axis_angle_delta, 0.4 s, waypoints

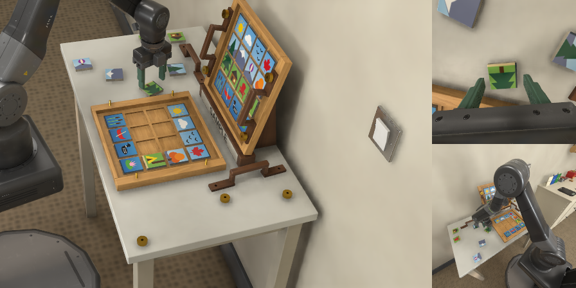R 546 108 859, 0 0 -100, 98 17 0, 66. Base. Camera -175 -1270 2019, 43 60 -67, 85 -52 8

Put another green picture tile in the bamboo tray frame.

position: -0.2 -0.1 -2.1; rotation: 0.40 -0.32 -0.86 0.1
base: 0.0 0.0 0.0
